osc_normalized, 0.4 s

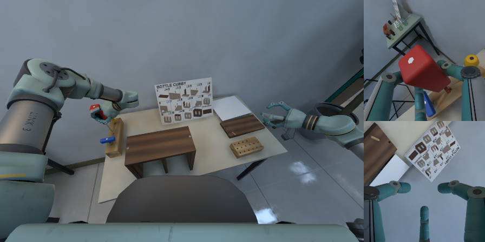R 537 -420 288, 70 60 -39, 25 31 92, 56, tips 0 -36 137, 30 18 137, -31 18 137. L 556 457 252, -2 89 -46, 100 -1 -6, 32, tips 0 35 146, 5 -18 139, -6 -17 140. Base. Head 0 49. Camera 104 -1 729, 66 0 -76, 0 -100 0

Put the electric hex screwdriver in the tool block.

[0.000, 0.000, 0.000, 0.000, 0.000, 0.000, 0.21, 0.000, 0.000, 0.000, 0.000, 0.000, 0.000, 0.000, 0.000, 0.000, 0.002, -0.007, -0.147, 0.000, 0.000, 0.000, 0.76, 0.000, 0.001, 0.006, -0.006, 0.001, -0.006, 0.000, 0.000, 0.000, 0.000, 0.000, 0.000, 0.000, 0.000]
